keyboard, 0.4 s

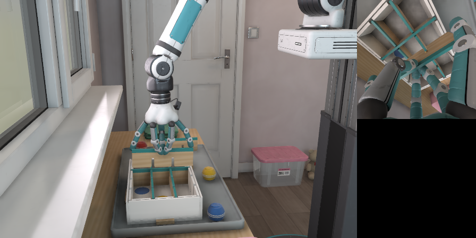R -50 366 959, 2 100 0, 11 0 -99, 1, tips 0 -9 146, 89 -29 145, 5 7 147, -6 7 146, -93 -30 143. Base. Camera 1256, 0 27 96, 100 1 0

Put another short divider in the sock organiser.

> a4 f11 s21 z21 little 3 1 2
